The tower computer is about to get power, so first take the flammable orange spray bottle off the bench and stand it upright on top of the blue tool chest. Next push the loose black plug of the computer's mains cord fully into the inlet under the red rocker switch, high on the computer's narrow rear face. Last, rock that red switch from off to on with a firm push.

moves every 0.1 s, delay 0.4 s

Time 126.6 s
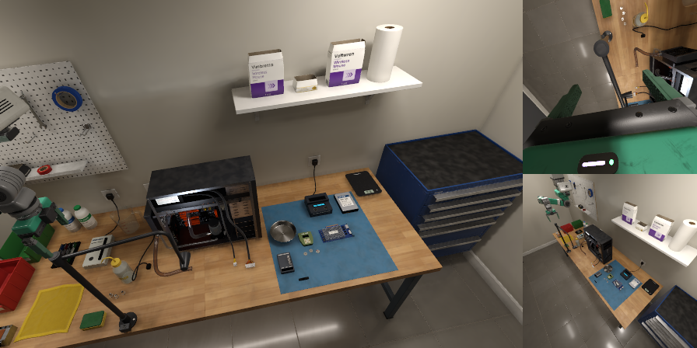C542 R331658364500600500483500599110e248619354

hold
B502500501
B508500503
B517500505
B527500507
B535500510
B543500513
B549499515
B555498516
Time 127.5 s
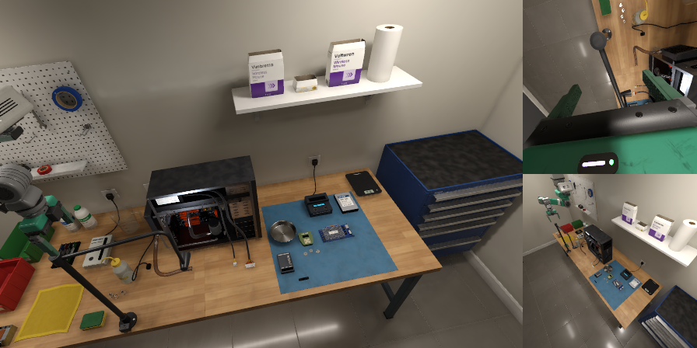C542 R335658366500600500483500598110e251619355

B561497518
B565497520
B569496521
B571494521
B572493521
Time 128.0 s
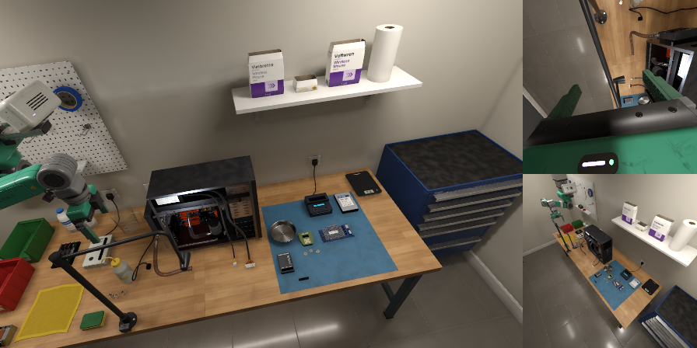C542 R365658376500600500477500597110e278619360

B571492521
B570491521
B567490521
B564490520
B560489518
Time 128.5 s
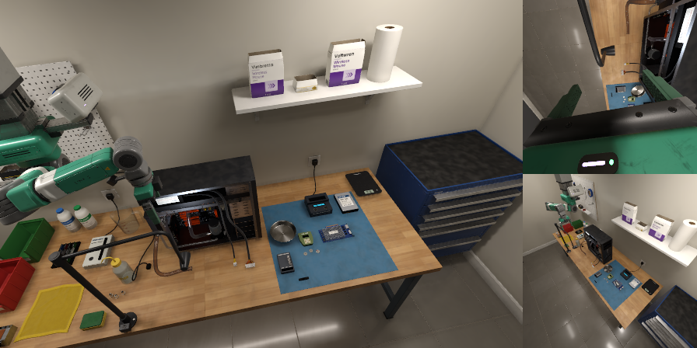C542 R406658392500600500470500595110e320619369

B554489516
B548490515
B542491513
B534492510
B526494508
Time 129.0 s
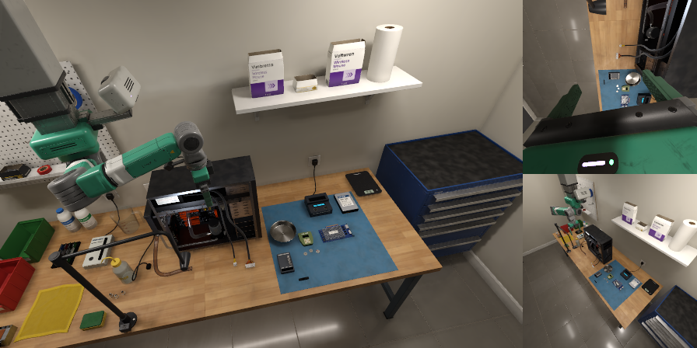C542 R443658407500600500463500593110e360619378

B517496506
B509498503
hold
hold
hold
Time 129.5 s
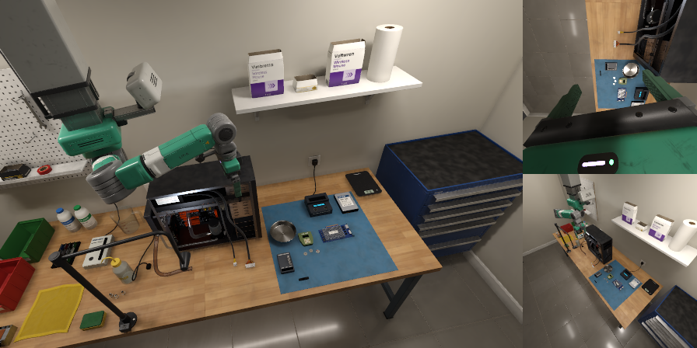C542 R464658415500600500459500591110e384619384

hold
R499501502500500500494
R491504512500498500500
R482508525500495501493
R473513539500492501500e496501497
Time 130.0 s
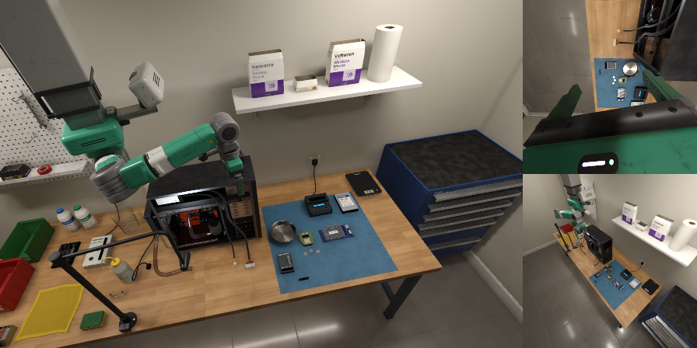C542 R465658416500600500459500591110e387619385

R467516548500491501494e497500498
R463518552500490501500
R463519552500490501494e504501502
R462520552500490502500e508501505
R461520552500490502494e512501509
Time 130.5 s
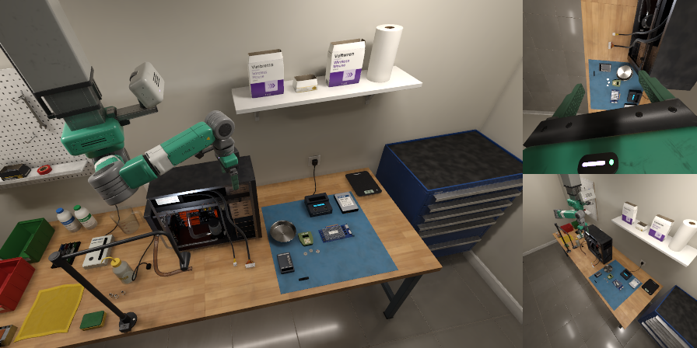C542 R458662427499600500452500588091e386620384

R462520551501490502500e515502511
R462521552501490501494e519501515
R462521550501491501500e524507518
R461521550500491502494e532518522
R461522550500491502500
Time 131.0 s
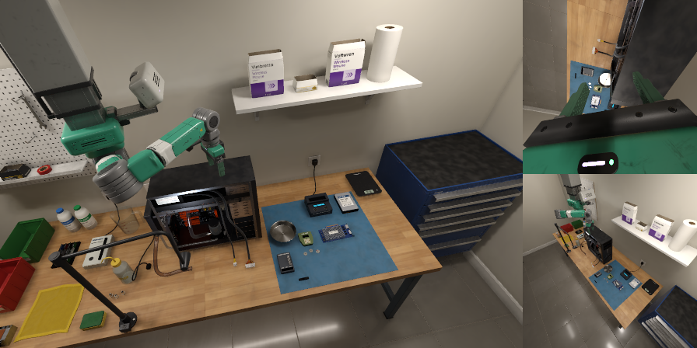C542 R440672454498600498438500578079e388620385

R461522551500491502493
R461523550501491501500
R460523550501491501500e530502545
R460524548500491501500e529502550
R460524548500491501500e527502558
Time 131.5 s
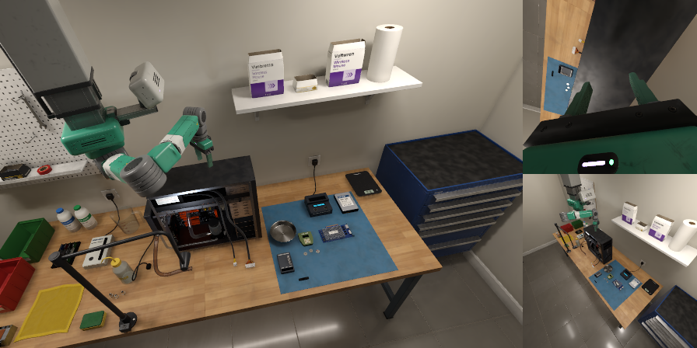C542 R423681477497600498427499569067e401625395

R459524548501492501500e525507559
R459524547501492501497e521508563
R459525547500492502500e517510567
R460525546500492502500e511510569
R466522539501493501500
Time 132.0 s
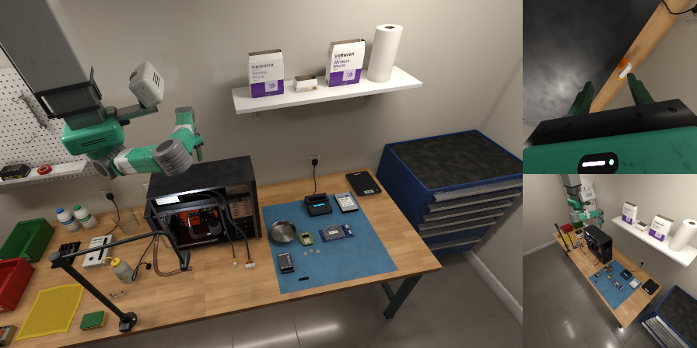C542 R402695504496600497417498555060e417626418

R473517530501495500500
R485510518
hold
hold
hold
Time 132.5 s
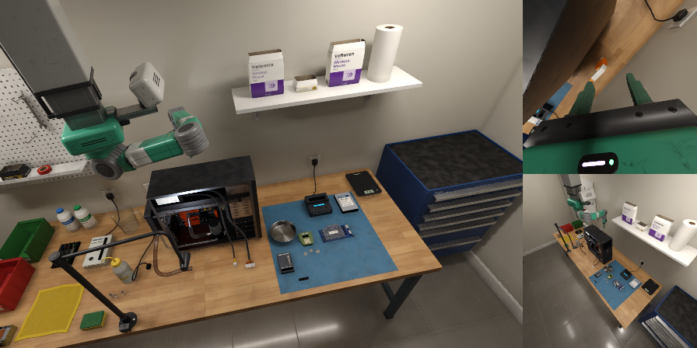C542 R384707526494600496410496544057e426631451

hold
R499508514502500498500
R500519526505499494500
R507537528507497487500
R517551518508494481500e496510530
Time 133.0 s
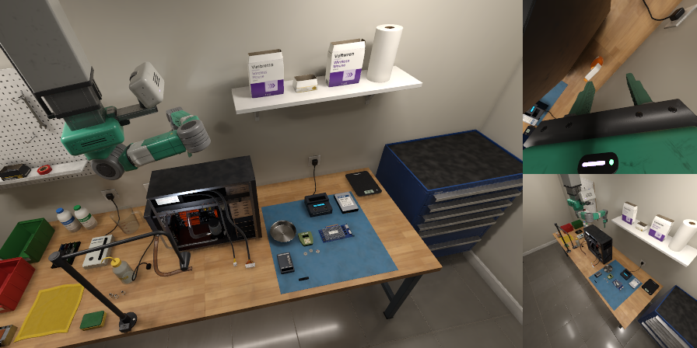C542 R381708529494600496410496543057e426632457

R523558507505487478500e496511528
R525554496500481479500e496511524
R523546490494476482500e495510523
R519536488491474486500e495506519
R516529489488472489500e495503517
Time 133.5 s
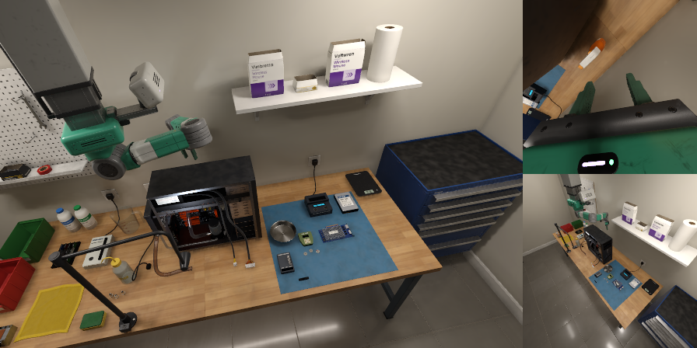C542 R386724539514599505408511538057e426636469

R513523490487472492500e494500516
R510518493487472495500e495499512
R508516494487471496500e495495512
R507514494487472498500e495497510
R505511496487472499500e501506500
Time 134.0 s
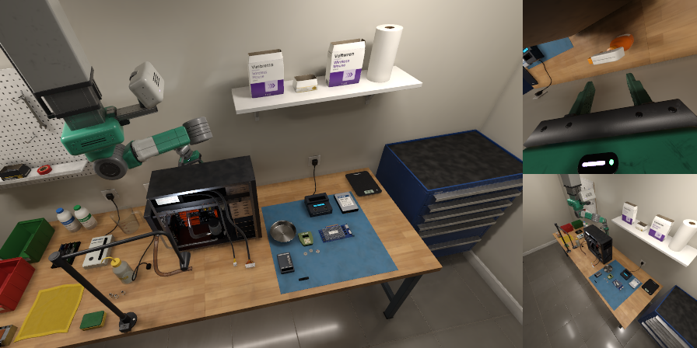C542 R395745534536593503407536493057e424641480

R505510496488472500500
R503509497488471500500e504508494
R503508498488471501500e503506495
R502508498488471502500e502504496
R502507499489471502500e503504494
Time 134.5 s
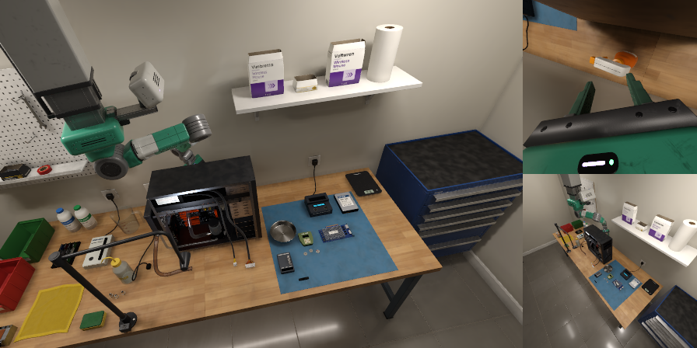C542 R399752531539592501425532442057e422640484

R502506499490470503500e502502494
R501505499490470504500e504504490
R501504499490471504500e503502492
R500504499491475503500e502502495
R500503500494481503500e502501495
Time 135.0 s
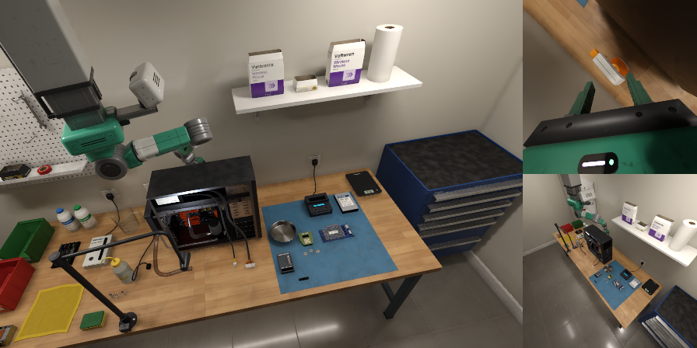C542 R400756530535594501464515408057e423643482

R500501500497489502500
hold
hold
hold
R505515502500500501500e503517495
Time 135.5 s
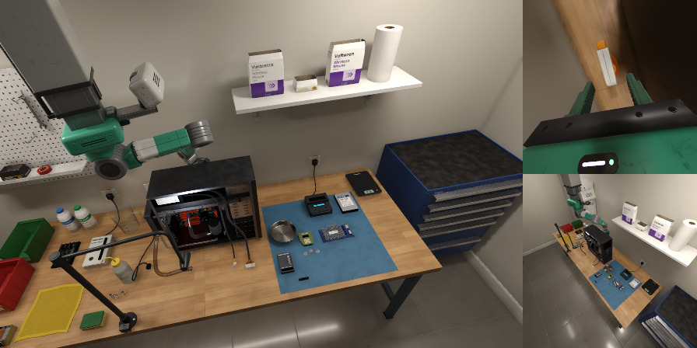C542 R400758530528596501505500400057e424644478

R510528504500500503500e506534488
R510532502
R508526501
R505520501e500520497
R504514501e500519495
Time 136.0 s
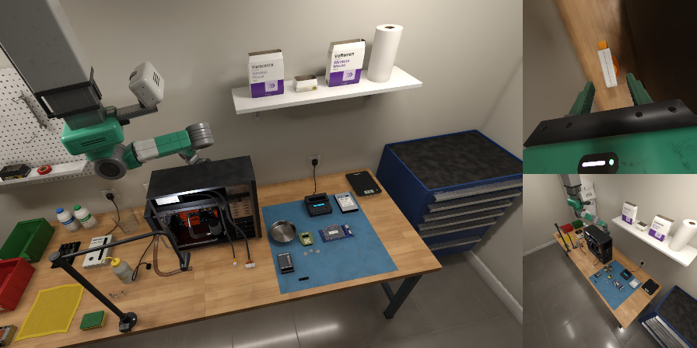C542 R402761530527596501507500400057e425646477

R502508500e501512494
Re500505498
R500500500
R500499500500500500460
R500500500500500500460
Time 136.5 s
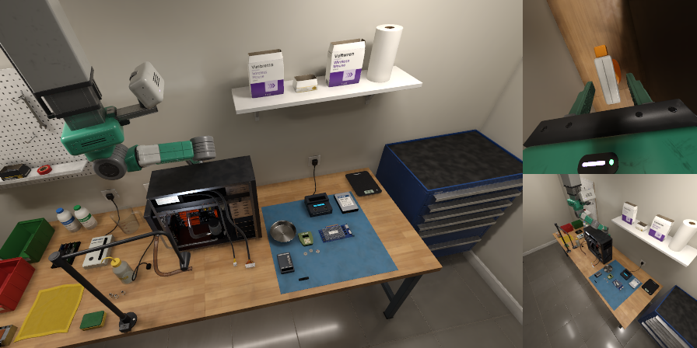C542 R405772531525597501506500400057e426659474

R500500500500500500460
R500500500500500500469
hold
hold
hold
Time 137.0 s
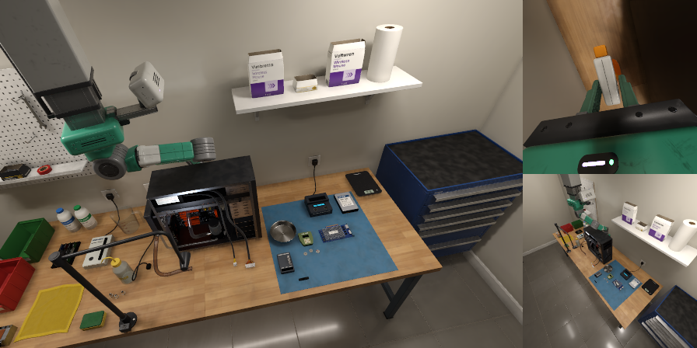C542 R405773531525597502506500400023e426661473

hold
R500485501
R501468501
R503449503
R503437503
R504431504e499449487
R506431504e496447486
R507432505e494450484
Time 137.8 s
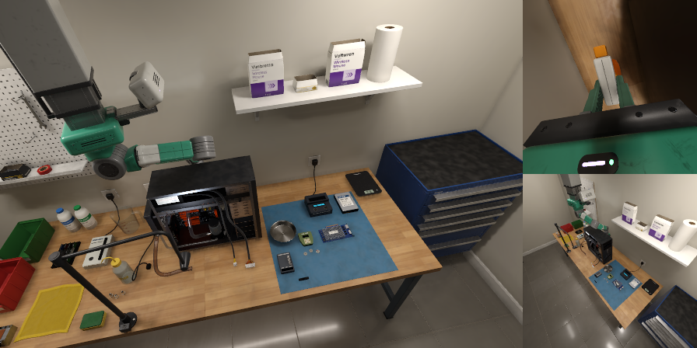C542 R405767531525597501507500400024e426657472

R508432505e495463479
R510433504e498479473
R511434502e500489471
R513434501e501496472
R515434500501501499500e499493475
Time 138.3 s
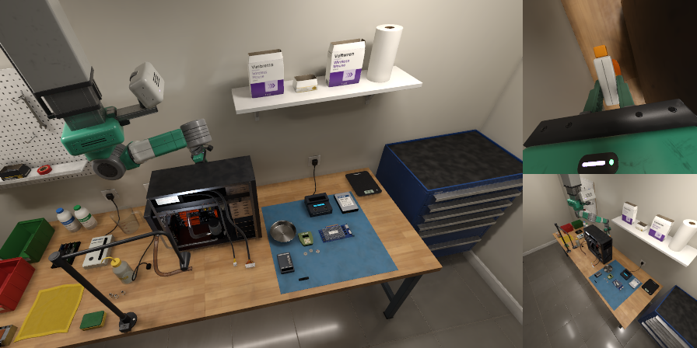C542 R407735532524597501506499400024e425633465

R518434498e499496477
R520436496e498493478
R523437492e495486477
R525438488e491479477
R527441483e490479475
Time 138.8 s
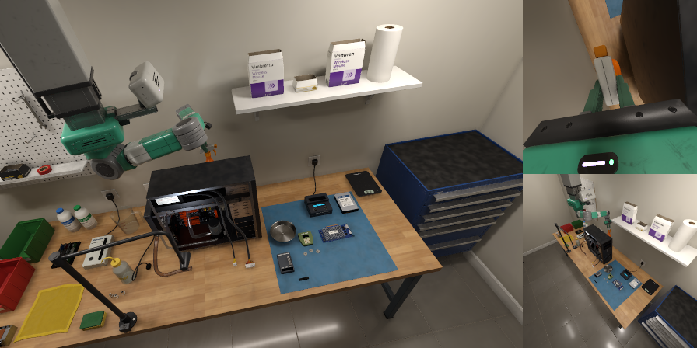C542 R412702533525597500506499400024e424626452

R529443479e494491475
R532448472e497502474
R534454467501501499500e495501471
R536459461e491496467
R537465458e489495466
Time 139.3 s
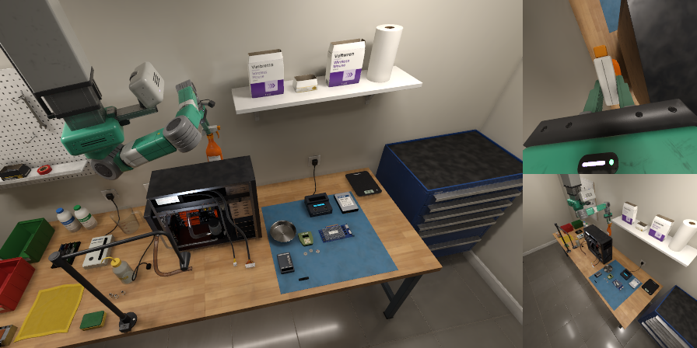C542 R423671527525597501506499400024e421619441

R538471453e486495464
R536477452e484494464
R530484456e487498470
R524489465e491502477
R514495480e495502488
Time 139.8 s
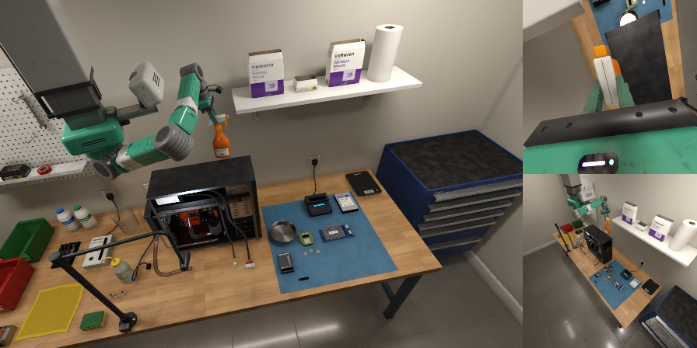C542 R440649509525597501505500400024e417618426

R505497493
hold
R500498500
hold
B501500500
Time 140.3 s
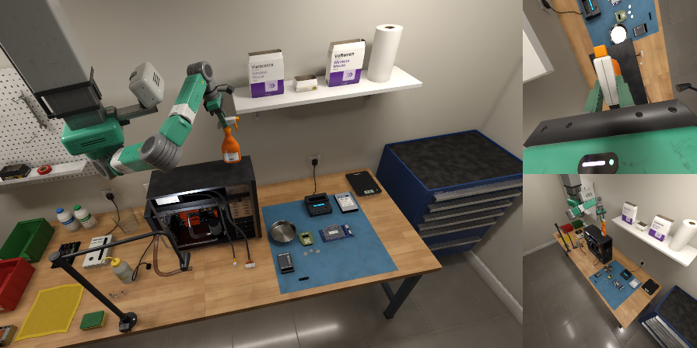C542 R453642490526597501505500400024e411618413

B504499500
B509497500
B515496500
B521495500
B526493500
B531492500
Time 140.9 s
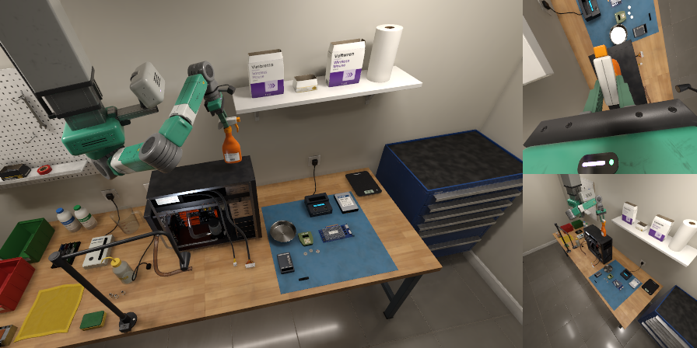C542 R454642490526597501505500400024e412618413

B536491500
B540490500
B544489500
B548487500
B552486500
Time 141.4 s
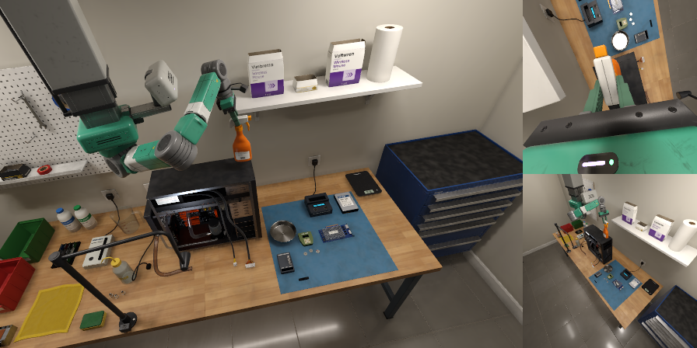C542 R467642492526597501505500400024e424618415

B557486500
B560485500
B562484500
B565483500
B568482500
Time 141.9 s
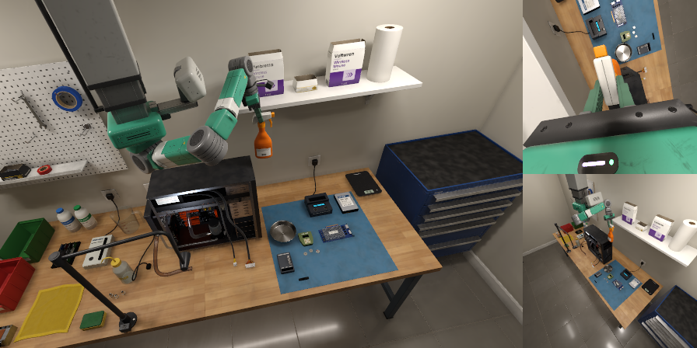C542 R493642496526597501505500400024e448618419

B570482499
B571482499
B572482500
B574481500
B573481500
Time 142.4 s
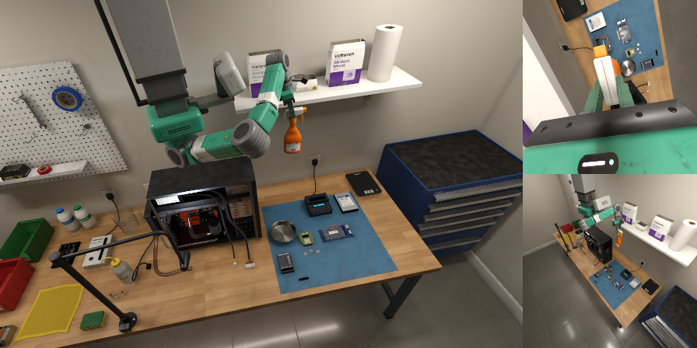C542 R528642502526597501505500400024e482618425

B575481500
B575481500
B574481500
B573481500
B570482500
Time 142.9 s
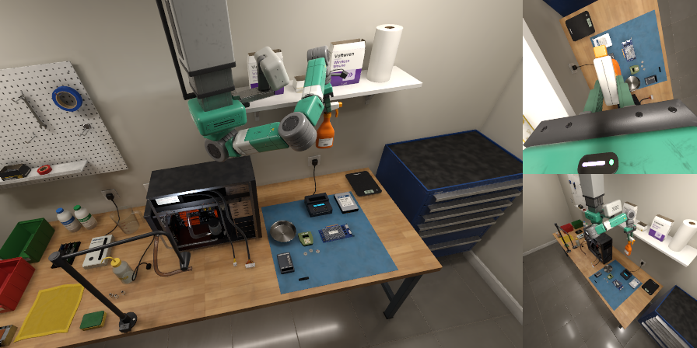C542 R567642509526597501505500400024e521618432

B570482500
B568483500
B565483500
B561484500
B559485500
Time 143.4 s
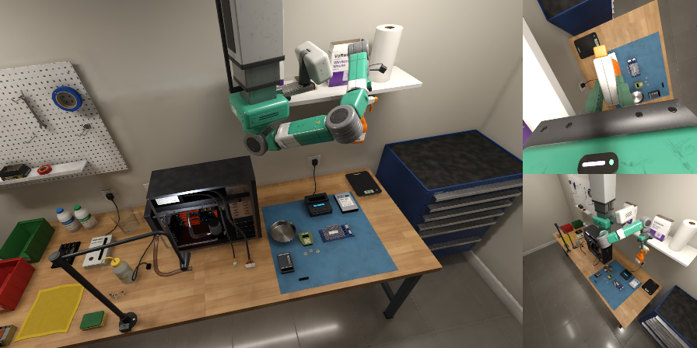C542 R606642516526597501505500400024e561618439

B555486500
B551487500
B547488500
B544489500
B539490499
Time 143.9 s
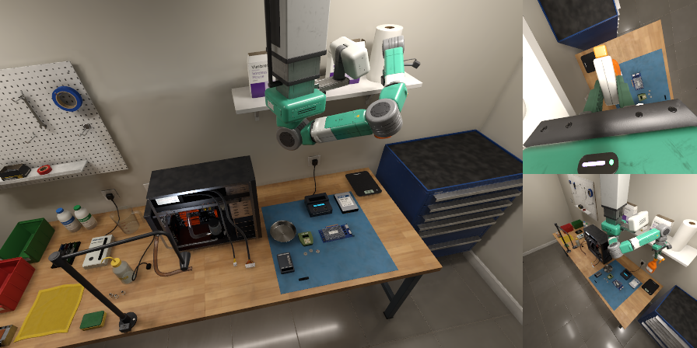C542 R640642522526597501505500400024e595618445

B534491499
B530493500
B524494500
B519495500
B514496500
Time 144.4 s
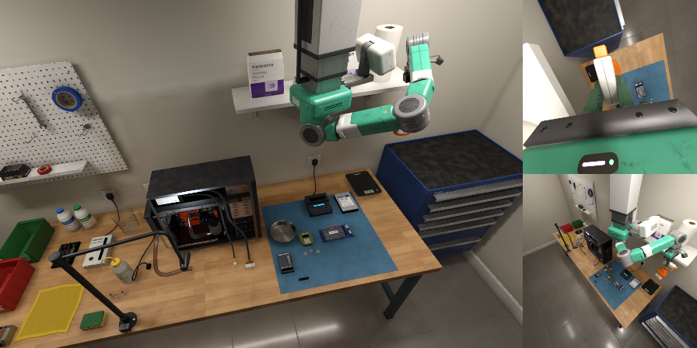C542 R664642525526597501505500400024e620618449

B509498500
hold
hold
hold
hold
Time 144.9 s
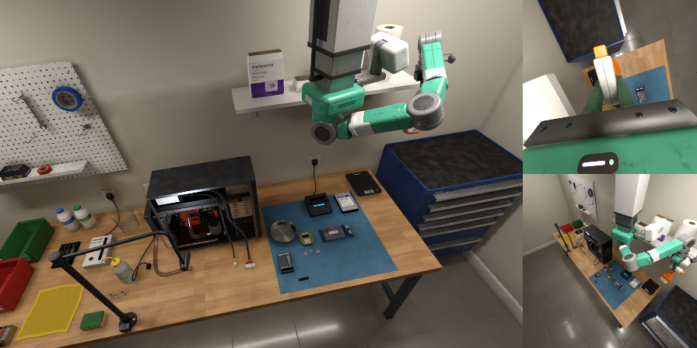C542 R675642527526597501505500400024e633618451

hold
R509510499
R519523498
R530536499
R536542502e511523504
R540546505e512522509
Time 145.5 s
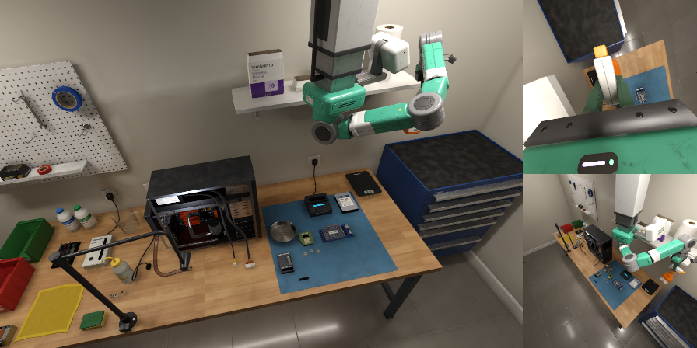C542 R675642527526597501505500400024e633618451

R542546507e513523513
R542545509e514525517
R541543510e514524520
R541544512e514524524
R542544513e513523527
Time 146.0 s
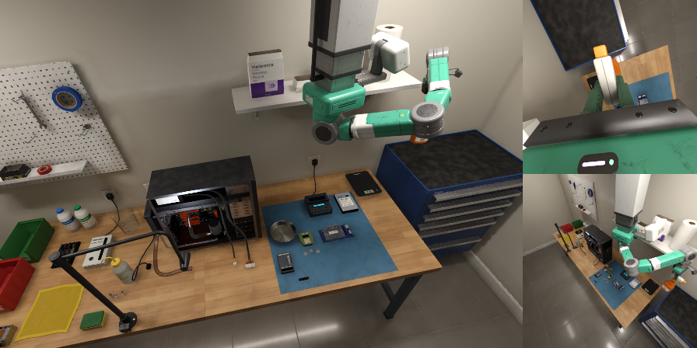C542 R690659527526597501505500400024e638627452

R541545514e512522530
R540544513
R538545514
R538547514
R535549514
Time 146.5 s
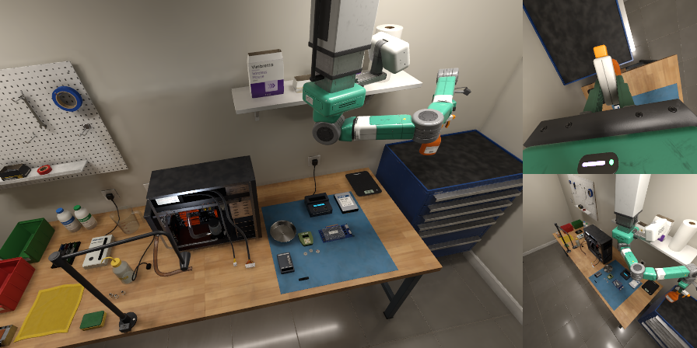C542 R711683532526597501505500400024e645640463

R530549512
R519548509e501521531
R510544505
R503533501
R501523500
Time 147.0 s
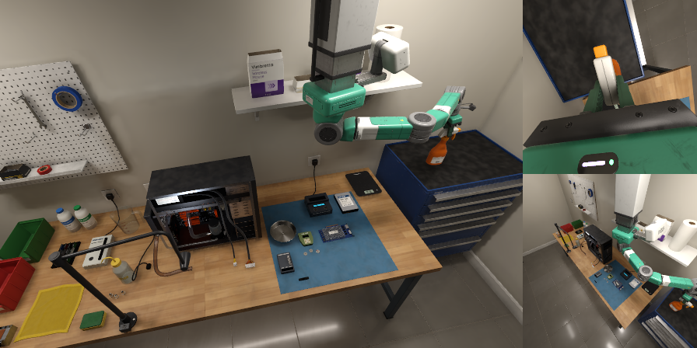C542 R731707538526597501504500400024e650653480

R500511501
R500503501
hold
hold
R500499500
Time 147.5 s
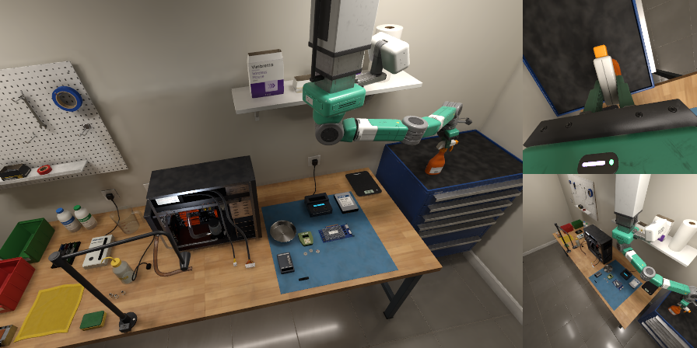C542 R736727540526597501505500400024e650663490

hold
hold
hold
R500498500
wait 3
R501500500500500500534
hold
hold
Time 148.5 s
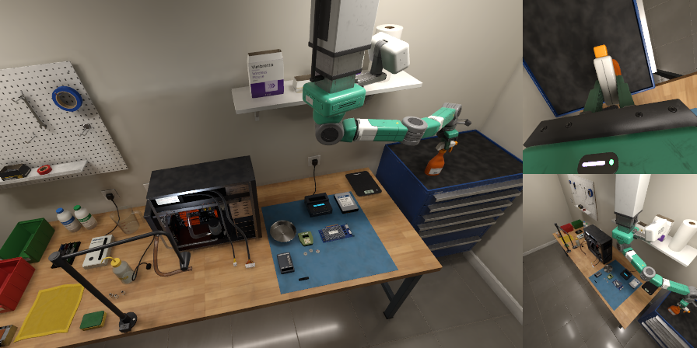C542 R736728540526597501505500400024e650663490

hold
R499497500
R496486500
R492473498500501500500
R486459491500506501500
